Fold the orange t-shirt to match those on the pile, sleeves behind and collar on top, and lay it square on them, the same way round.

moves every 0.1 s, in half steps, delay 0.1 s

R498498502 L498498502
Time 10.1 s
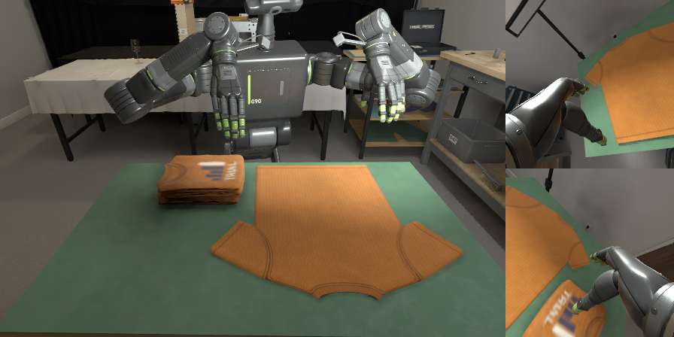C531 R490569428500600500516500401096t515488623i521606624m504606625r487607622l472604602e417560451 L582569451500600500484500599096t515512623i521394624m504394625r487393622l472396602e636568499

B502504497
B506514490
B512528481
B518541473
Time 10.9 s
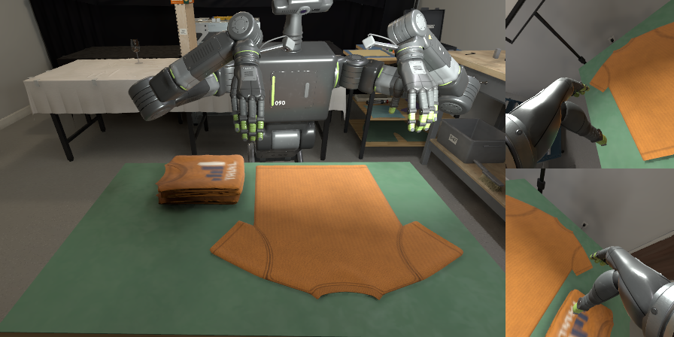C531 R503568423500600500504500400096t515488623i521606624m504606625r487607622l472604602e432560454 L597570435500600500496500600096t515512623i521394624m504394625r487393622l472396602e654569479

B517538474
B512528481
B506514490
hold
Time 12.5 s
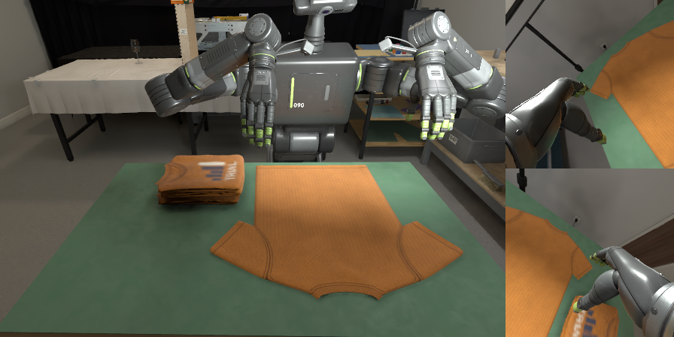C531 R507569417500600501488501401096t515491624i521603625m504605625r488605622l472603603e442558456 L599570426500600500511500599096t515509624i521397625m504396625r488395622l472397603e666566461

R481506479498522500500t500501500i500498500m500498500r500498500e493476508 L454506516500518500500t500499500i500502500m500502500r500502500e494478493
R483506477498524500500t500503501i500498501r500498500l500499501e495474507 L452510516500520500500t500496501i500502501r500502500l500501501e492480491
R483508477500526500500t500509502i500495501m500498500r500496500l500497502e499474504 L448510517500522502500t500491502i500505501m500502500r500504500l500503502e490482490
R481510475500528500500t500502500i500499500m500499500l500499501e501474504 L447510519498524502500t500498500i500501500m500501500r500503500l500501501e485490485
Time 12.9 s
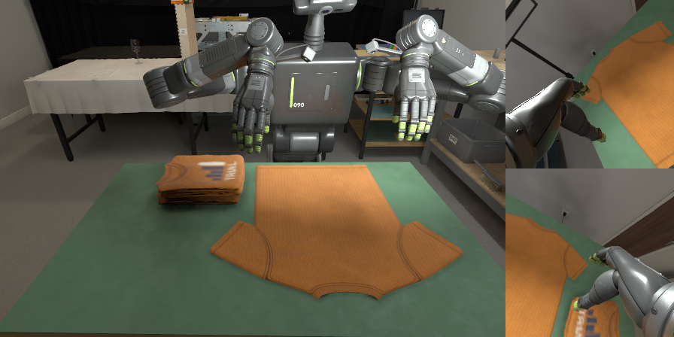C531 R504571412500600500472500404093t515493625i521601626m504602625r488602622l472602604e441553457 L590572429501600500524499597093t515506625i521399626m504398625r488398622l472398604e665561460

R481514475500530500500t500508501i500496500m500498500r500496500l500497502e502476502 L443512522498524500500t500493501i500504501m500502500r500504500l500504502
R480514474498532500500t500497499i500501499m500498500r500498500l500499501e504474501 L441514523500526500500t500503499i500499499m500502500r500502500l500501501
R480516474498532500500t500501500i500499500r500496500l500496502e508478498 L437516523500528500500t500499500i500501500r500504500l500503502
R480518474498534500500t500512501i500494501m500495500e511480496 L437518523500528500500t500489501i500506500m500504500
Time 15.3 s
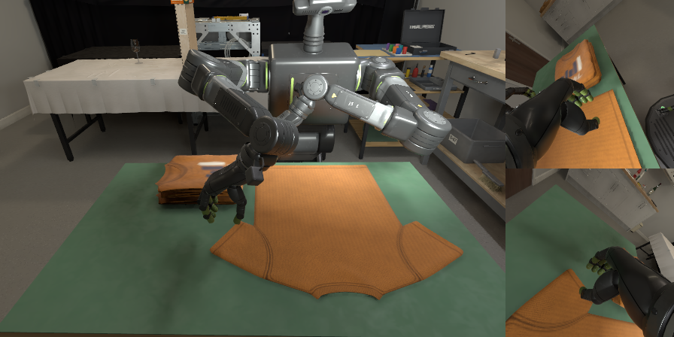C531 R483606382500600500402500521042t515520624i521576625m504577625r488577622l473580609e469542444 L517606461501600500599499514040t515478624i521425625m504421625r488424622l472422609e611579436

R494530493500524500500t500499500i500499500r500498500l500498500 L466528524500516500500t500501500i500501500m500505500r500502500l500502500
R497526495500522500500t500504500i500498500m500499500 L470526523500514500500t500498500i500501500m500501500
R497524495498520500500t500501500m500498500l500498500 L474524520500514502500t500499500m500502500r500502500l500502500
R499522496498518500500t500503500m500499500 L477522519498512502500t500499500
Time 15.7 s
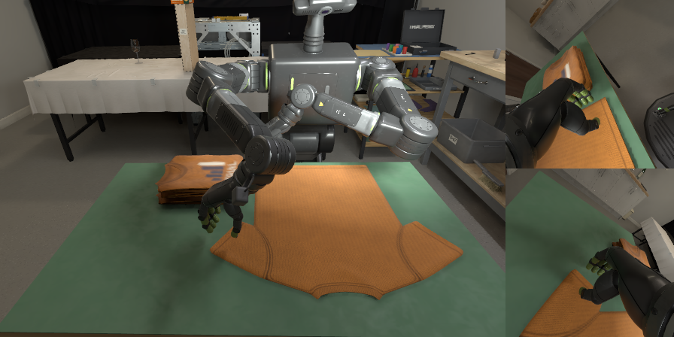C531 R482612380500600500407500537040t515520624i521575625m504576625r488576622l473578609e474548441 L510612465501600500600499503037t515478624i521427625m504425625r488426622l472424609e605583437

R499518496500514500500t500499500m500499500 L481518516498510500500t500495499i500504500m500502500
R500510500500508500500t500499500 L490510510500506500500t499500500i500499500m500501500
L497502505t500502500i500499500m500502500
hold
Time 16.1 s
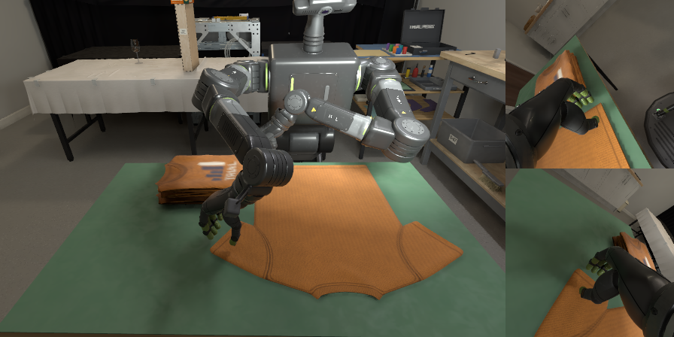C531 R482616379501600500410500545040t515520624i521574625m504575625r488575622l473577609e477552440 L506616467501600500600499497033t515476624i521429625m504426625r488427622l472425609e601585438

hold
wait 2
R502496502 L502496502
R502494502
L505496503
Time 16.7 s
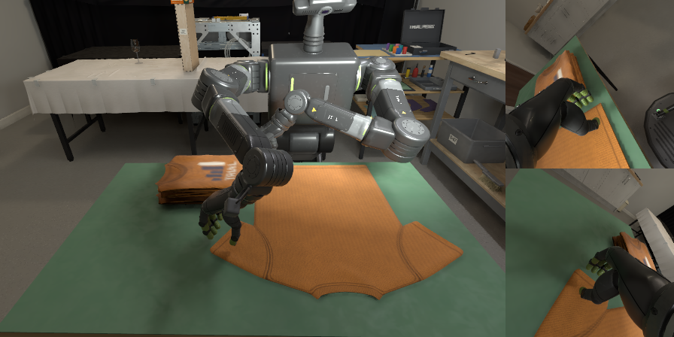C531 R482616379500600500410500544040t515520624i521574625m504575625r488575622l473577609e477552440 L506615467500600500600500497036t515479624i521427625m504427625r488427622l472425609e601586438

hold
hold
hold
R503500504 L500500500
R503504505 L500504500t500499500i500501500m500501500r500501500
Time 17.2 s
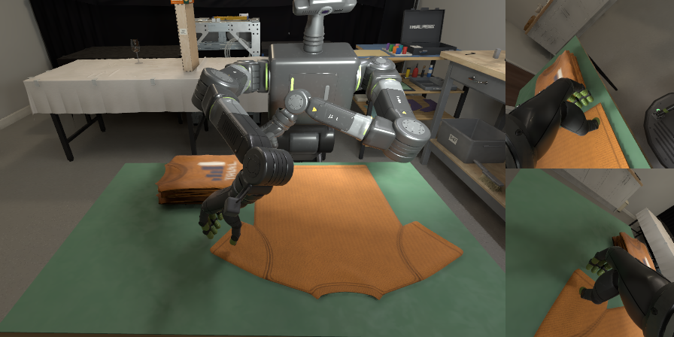C531 R482615379500600500410500544040t515520624i521574625m504575625r488575622l473577609e477552440 L506615468500600500600500497036t515479624i521427625m504427625r488427622l472425609e601585438

R503510505 L500510500t500496500
R503512505 L502512500t500499500l500501500
R503512505 L502514500t500498500i500501500m500501500
R503512505 L502514500t500494499i500504500m500503500r500501500l500501500
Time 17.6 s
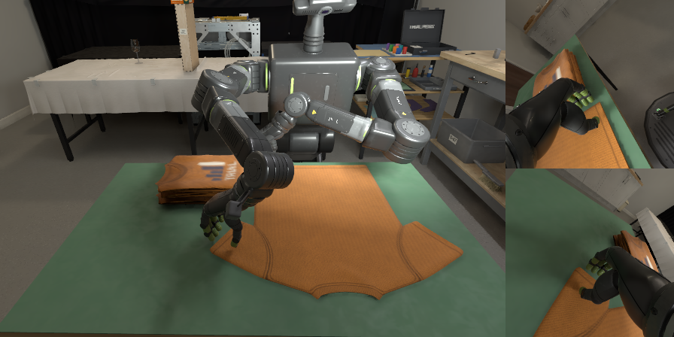C531 R482618380500600500410500544040t515520624i521574625m504575625r488575622l473577609e477553440 L506618467500600500600500497033t515477624i521428625m504428625r488428622l472426609e601587438

R503512505 L500514500t501489498i500505499m500503499
R503512505 L500512500t500494499i500503500l500501500
R503508505 L500510500t500505501i500498500m500499500
R505506505 L502508500t499508502i500497501
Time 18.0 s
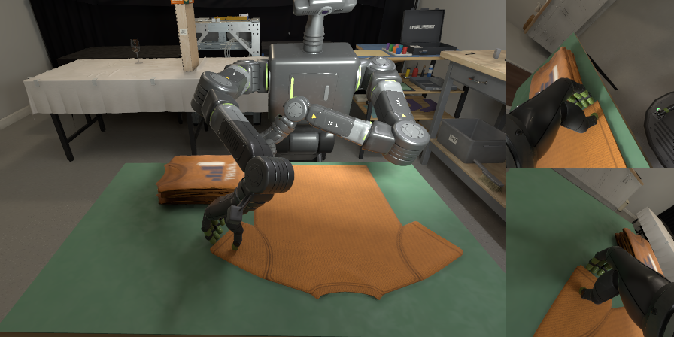C531 R483621381500600500410500544040t515520624i521574625m504575625r488575622l473577609e476554440 L506621467500600500600500497022t516469623i521432625m504432624r488429621l472427609e602588439

R503504504
Lt499506501m499498501
Rt499499500 Lt499507501m499499500
hold
Rt498499500 Lt499507501
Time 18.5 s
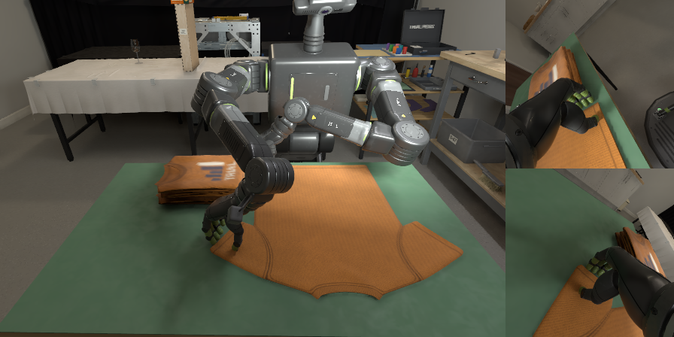C531 R483621381501600499410501545040t516520624i521574625m504575625r488575622l473577609e476554440 L506621467500600500600500497029t515474624i521430625m504429625r488429621l472427609e602589439

Rt499501500i500498500m500498500r500498500l500498500 Lt500503501i500502500m500502500r500502500l500503500
R504502501t499504500m500499500r500494500l500495500 L504504501t500499500m501501500r500506500l500506500
R506502501t500515497i500493499m500496499l500495500 L506504501t501491499i500506499m501502500
R508502500t502527492i500487497m500493498r500495500l500496500 L508504500t502481495i500510498m500505499r500505500l501504500
R506502501t503534488i500482495m500490497r500497500l500497500 Lt500501500i500501500m500501500r500501500
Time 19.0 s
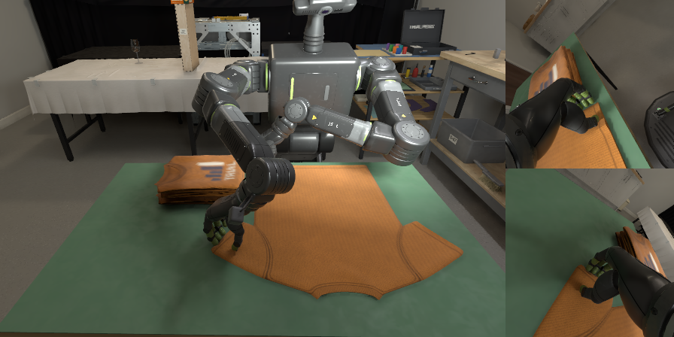C531 R483621381501600499410501544029t515527623i521570625m504572625r488570622l473572609e477555440 L506621467500600500600500497024t515471624i521434625m504431625r488434621l472432609e602589439

R504500501i500485496m500491498r500496500l500496500 L507502503t499502502i500501501m500504501r500501500
R506496501t501514495i500490498m500493499r500495500l500495500 L507500503t499503501i500499500m500500501r500503500l500503500
R506496501t501512495i499489497m500494499r500495500l500494500 L507502503t501486496i500507498m500504499
R508498498t501513494i499487496m500494499r500495500l500495500 L509502502t503472488i500516494m500509496r500504500l500504500
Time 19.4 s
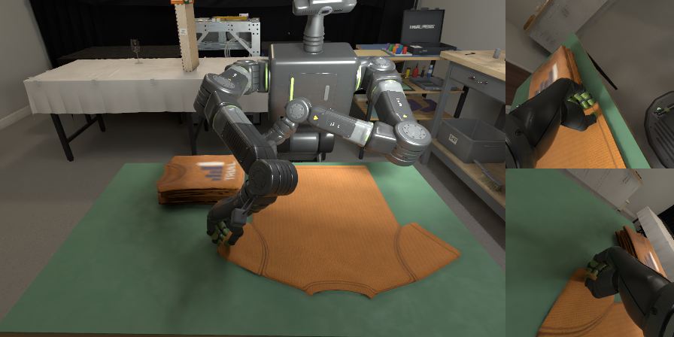C531 R484622380500600500410500544000t517547618i521561623m504562622r488565622l472567609e478555439 L507621466500600500600500497015t515466623i521437625m504434625r488437622l473435609e603589439

R508498498t502515493i499485495m500494499r500495500l500495500 Lt504472487i499516494
L507500503t503480490i499512496m500507498r500503500l500503500
R506498501t502516493i499484495m500495499r500497500l500497500 L507500503i499513495
R506498499t502517492m500494499r500497500l500497500 L506500501t503480490i500515495m500506498r500502500l500502500
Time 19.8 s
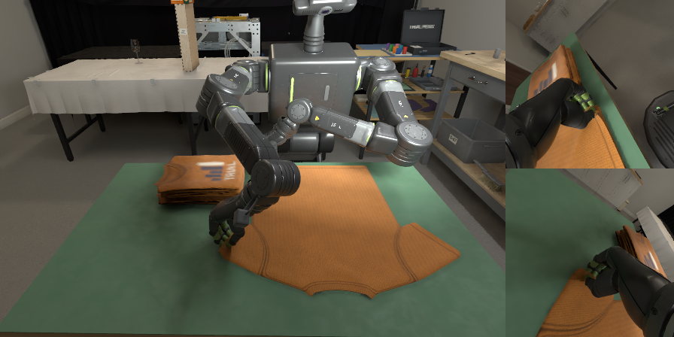C531 R485622380500600500410500545000t517547619i521561624m504559623r488560622l472562609e479555439 L508622467500600500600500497000t516455620i520441624m504440623r488440621l473439609e604589439

R508500498i500483494 L506500501r500502500l500502500
R508500500t502518491i500481494m501493498r500497500l500497500 L506500501t503479490i499516495m501507498l500502500
R506500501500500500500t502519490i500481493 Lt503479489i499517494r500502500l500502500
Ri499480493m500494498r500498500l500498500 L504500501m501507498r500502500l500502500
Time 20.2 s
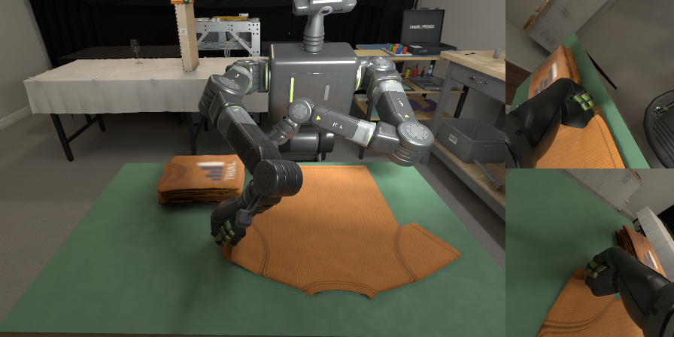C531 R486621379500600500411500545000t517547620i521561625m504557624r488557622l472558609e481556439 L509621467500600500600500497000t516455621i520441625m504440624r488443622l472441609e605589439

Rt502520489m500493497r500498500l500498500 Lt503477488i500518493m500508497r500503500l500502500
Ri498480492
Rt501521489i497480492r500498500 Ll500501500
Rl501499500 Li498518493l500501500
Rm500494498 Lm501508497
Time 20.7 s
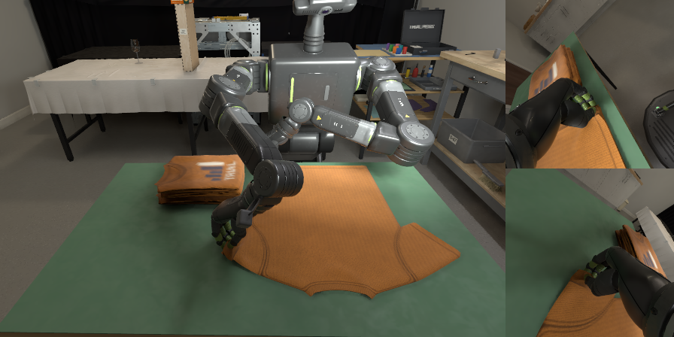C531 R486621379500600500411500545000t517547620i523560626m504556624r488554622l472556609e481556439 L509621466500600500600500497000t517455621i522441625m504441624r488446622l472443609e605589439

Ri497479492l500499500 Lt502476487
Rt502521489r500499500l500499500 Li497519492r499501500l500501500
Rm501493497l500499500 Lm500508497
Rt503522488i499478491r500499500l500499500 Lr500501500
hold
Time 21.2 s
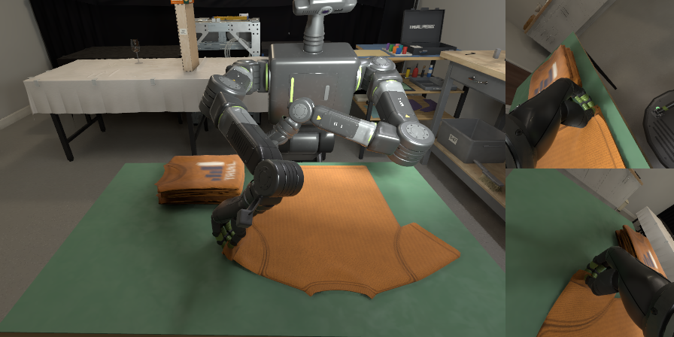C531 R486621379500600500411500545000t517547620i521561626m504555624r488553622l472555609e481556439 L509621467500600500600500497000t515455621i518441625m504443624r487446621l472445609e605589439

Rr500499500l500499500
Rt502522488 Lt505475487
Ri493481492m501493497
hold
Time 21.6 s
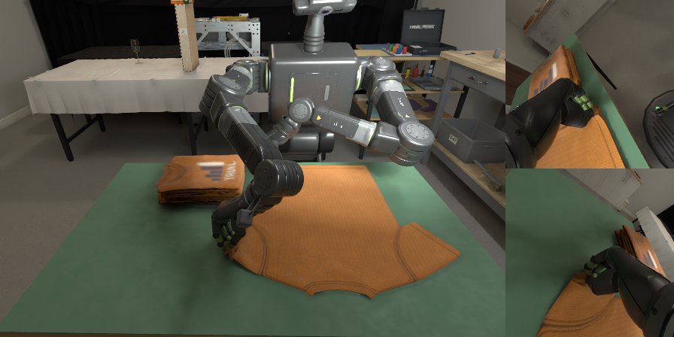C531 R487621379500600500411500545000t517548620i527557625m504555624r488552622l472554609e481556439 L509621467500600500600500497000t514455621i517441625m504443624r488447622l472445609e605589439

R500494502500498500500r500499500 L502500500
R503484504500496500500t503522488i497479491l500499500 L502496500m501508497
R502476502500494500500 L502492500i503520492
R504470501500492500500 L502488502r500501500l500501500
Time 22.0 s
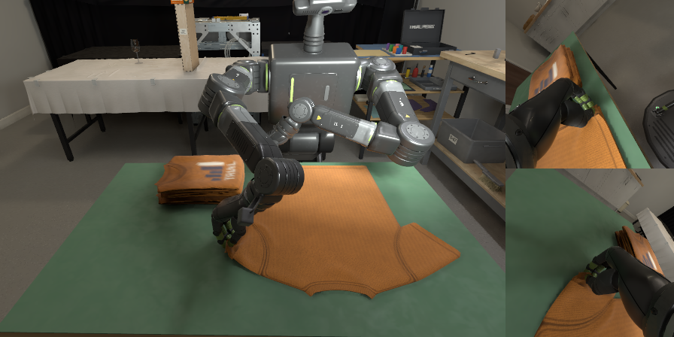C531 R487620379500600500410500543000t516549620i522559626m504555624r488551622l472553609e481555439 L509621466500600500600500497000t515455621i517441625m504443625r488447622l472445609e605589439

R507470503500490500500m500492496 L503486504i501521492m500508496
R509466502500490500500 L505486503t502475487
R511466502500490500500 L504486501r500501500
R515466503500490500500 L506486501i501522491l500501500
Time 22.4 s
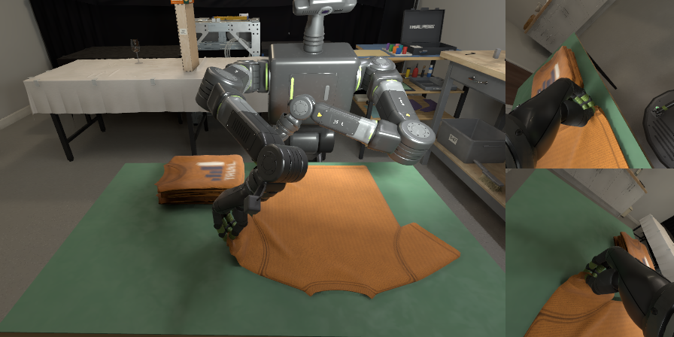C531 R488614379500600500407500537000t516549620i523559626m503555624r488551622l472553609e479551440 L510619467500600500600500497000t515454621i518441626m504445624r488447622l472446609e605588438

R517466503500490500500r500499500 L509484502t504475486m501506497r500501500
R521464502500490500500 L511484502m501507497
R525462501500488500500 L511484502
R529464502500488500500 L511486502
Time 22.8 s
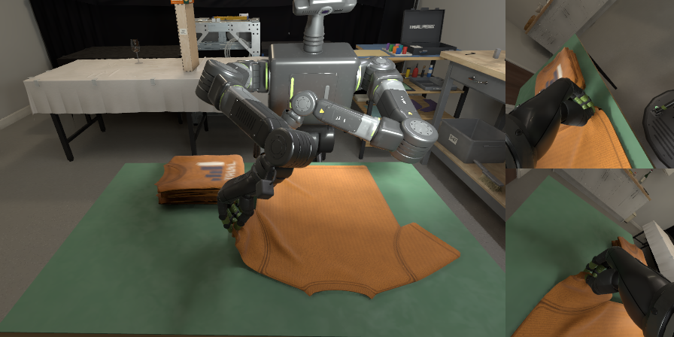C531 R491607379500600500405500530000t516549620i522559626m503555624r488550622l472553609e480547440 L511616466500600500600500497000t515453621i516440626m504445624r488448622l472447609e606586438

R535464503500488500500 L513484501i503523491
R539464502500486500500 L516484501
R543466501500486500500 L518484500r500501500
R546468503500486500500 L519486502l501501500
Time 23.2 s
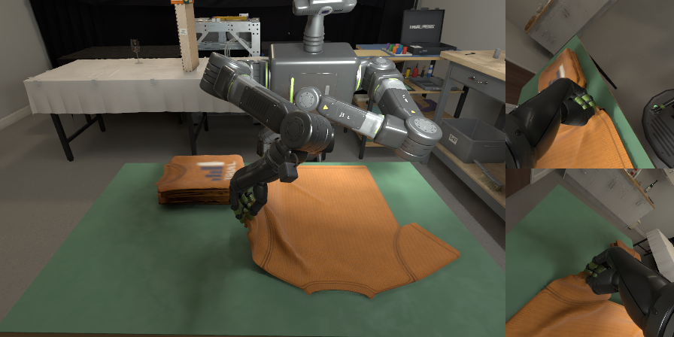C531 R498600379500600500402500520000t516549620i522559626m503555624r488550622l472553609e483543441 L514613466500600500600500497000t518453621i522441626m504447623r488449622l472447609e608585438

R551470501500484500500 L521486502t501475486
R556474503500484500500 L523488501
R562476501498484500500t503522488 L525488501
R564480501498484500500 L525490503
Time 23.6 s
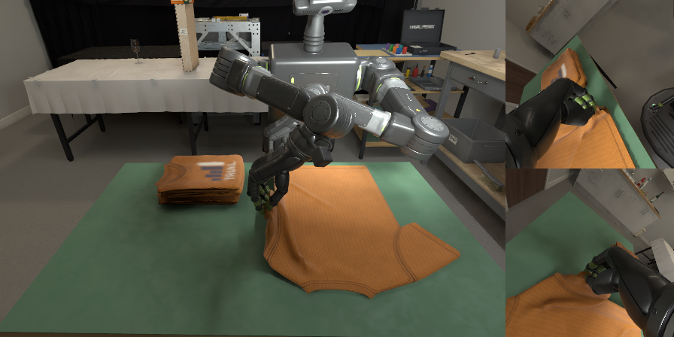C531 R509595379500600500400500510000t516549620i522559626m503555624r488550622l472553609e489540441 L518611466500600500600500497000t519453622i523441626m504448623r488449622l473448609e612584437

R566486500500484500500 L527492500
R570492502500482500500m502492496 L527494500i497523490
R572500501500480500500i497477490e549518498 L527496500
R572504501500480500500l500499500e548530496 L527498502
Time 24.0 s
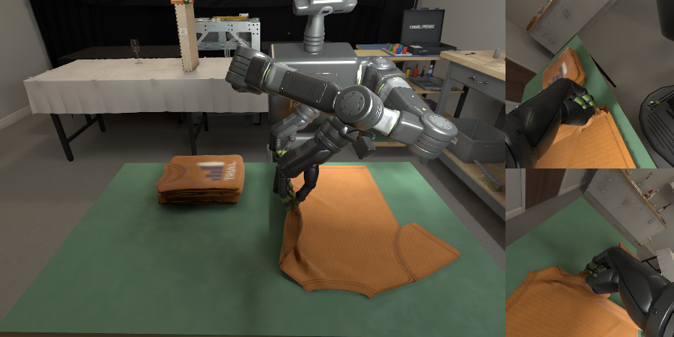C531 R523592379500600500400500497000t516549620i523559626m503555624r488550622l472553609e498539441 L524609466500600500600500497000t519453622i523441626m504448623r488449622l473448609e617583438

R549506502500488500500m501491496e531528500 L519500502
Ri495478491
hold
Rt502522487 L498498502
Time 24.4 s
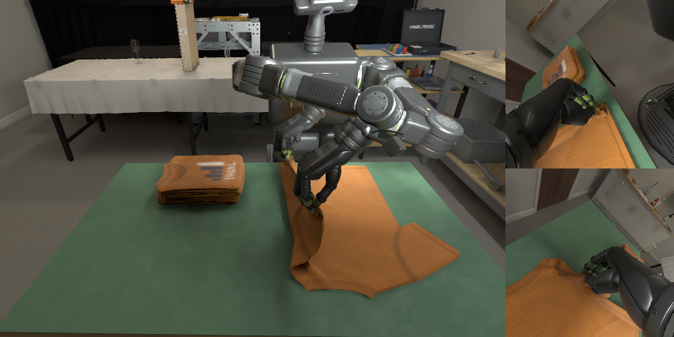C531 R532593379500600500400500490000t518550620i529556626m504555625r488550622l472552609e505543440 L527609466500600500600500497000t519453622i523441626m504449623r488449622l473448609e621583439

Ri490484493r500499500
hold
hold
Ri492482492
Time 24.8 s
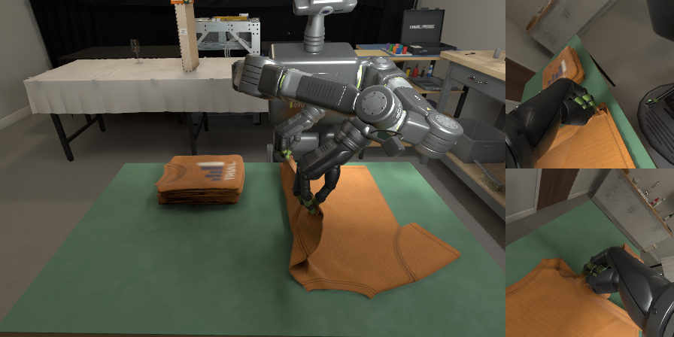C531 R531593379500600500400500490000t516550620i527555626m504555625r488550622l472552609e505543440 L527609466500600500600500497000t519453622i523441626m504449623r488449622l473448609e621583439

hold
Ri495480491
Ri501476490
hold
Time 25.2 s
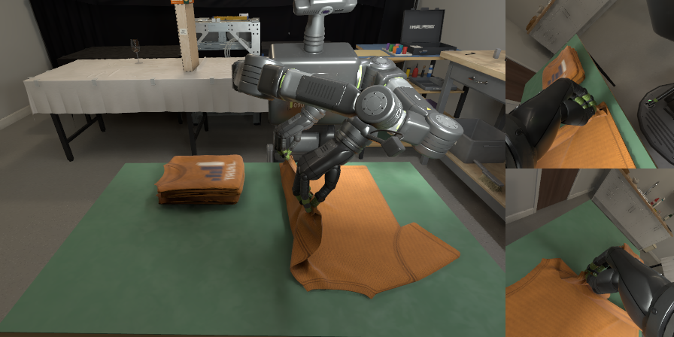C531 R531593379500600500400500490000t516551620i524559627m504556626r488550622l472552609e505543440 L527609466500600500600500497000t519453622i523441626m504449623r488449622l473448609e621583439

Ri494478490
Ri496478490m501489495
Ri498477490
hold
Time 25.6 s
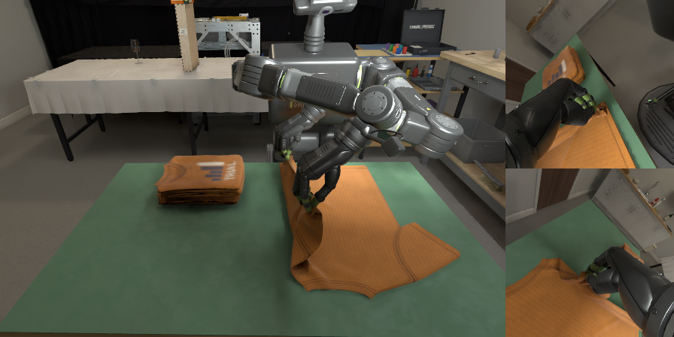C531 R531593379500600500400500490000t515551619i519561627m504556626r488550622l472552609e505543440 L527609466500600500600500497000t519453622i523441626m504449623r488449622l473448609e621583439

hold
hold
Rl500499500
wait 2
R525506503500492500500e516516501 L508502500
R549516502500486500500e535526503 L518504500
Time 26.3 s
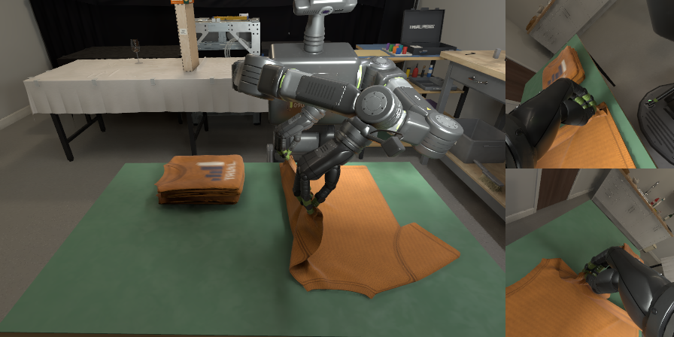C531 R531593379500600500400500490000t517551620i525559627m505555626r488550622l472551609e505543440 L527609466500600500600500497000t519453622i523441626m504449623r488449622l473448609e621583439

R562526501500482500500e544526505 L525506501
R553526501498484500500e540522504 L523506501
R546530503498484500500 L517508503
R539530502500484498500 L515510501
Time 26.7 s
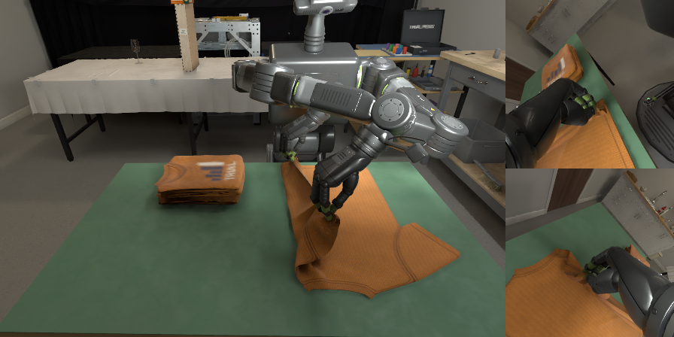C531 R542598379500600500402500479000t517551620i525559627m505555626r488550622l472551609e512548441 L531611466500600500600500497000t519453622i523441626m504449623r488449622l473448609e626584440

R531532502500486498500 L511512502
R527532500500486500500e516532501 L509512502
R521534502500488500500 L509512502
R517532503500488500500 L506510501
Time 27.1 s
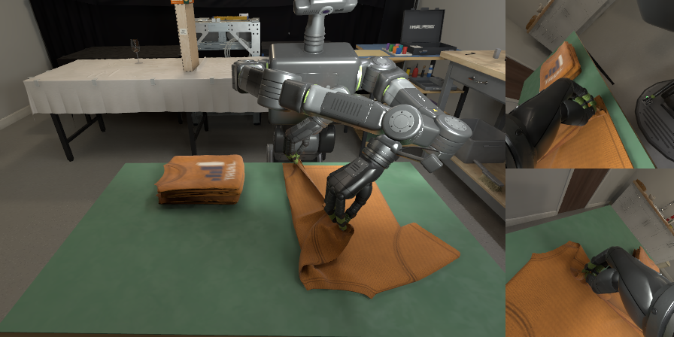C531 R549605378500600500405500469000t517551620i526559627m505555626r488550622l472551609e517553441 L534613466500600500600500497000t519453622i523441626m504449623r488449622l473448609e629586442

R513530503498488500500 L504510501
R511530502498490498500 L502510502
R507528503500490498500e497526496 L502510502
R502524502500492500500e496528499 L500510502
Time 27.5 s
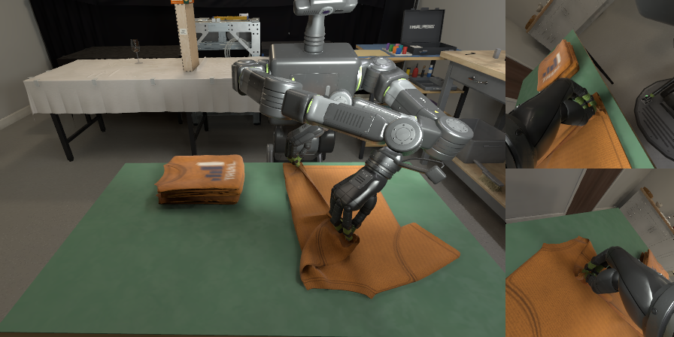C531 R553612378500600500408500461000t517551620i526559627m505555626r488549622l472551609e517557441 L535616466500600500600500497000t519453622i523441626m504449623r488449622l473448609e631587443

R500522502500492500500 L498508502
R500520502500494500500 L498506502
R498512502500496500500
L498502502
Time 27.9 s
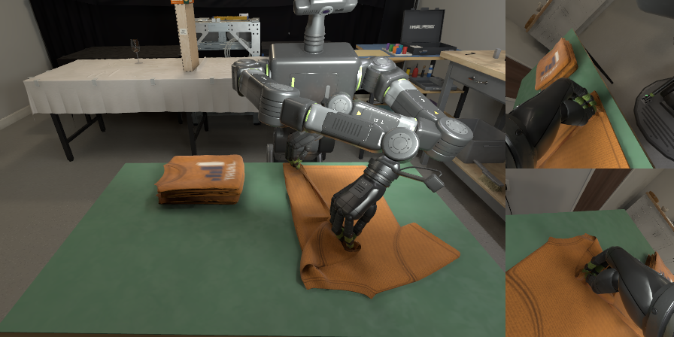C531 R554617378500600500410500456000t517551620i526558627m505555626r488549622l472551609e516561441 L535618466500600500600500497000t519453622i523441626m504449623r488449622l473448609e632589443

L498500502
hold
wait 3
R496498501 L496498503
R494498501
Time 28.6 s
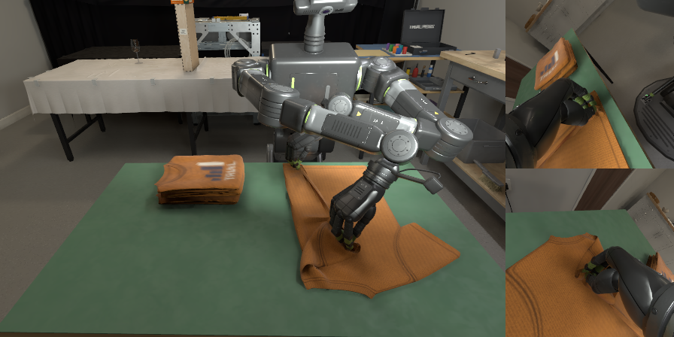C531 R553618378500600500410500456000t517551620i526558627m505555626r488549622l472551609e516561440 L536618466500600500600500497000t519453622i523441626m504449623r488449622l473448609e632589444

L496498501
hold
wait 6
R501498504
Rt501516492i494480492m500491496r500501500l500502500 L500498502t500479489i497520492m500502499r500499500l500499500
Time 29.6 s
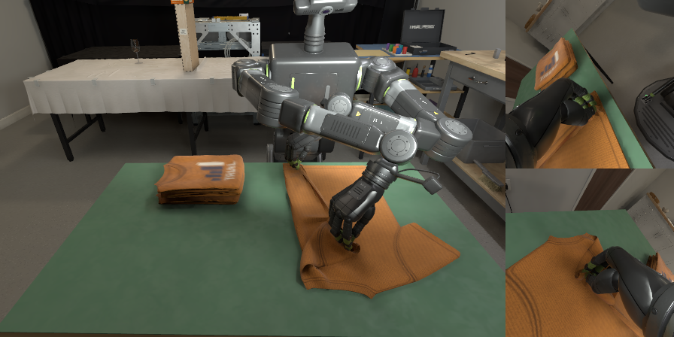C531 R553618378500600500410500456000t517551620i526558627m505555626r488549622l472551609e515561440 L535618466500600500600500497000t519453622i523441626m504449623r488449622l473448609e632589443

R503498504t499501499i495490495m500498497r499506500l500506500 L503498504t498494497i498511496m500497501r500495500l499495500
R503496504t499489504i496496498m500501499r500507500 L505498503t497508502i498504498m500494502r500493500l500494500
R503496505t499480505i498503499m500507500r500512500l500511500 L504498501t497516503i499497499m500489503r500492500l500493500
R503496505i498498498m500503500r500505500l500506500 L504498501t497513503i499500499m500494502r500496500
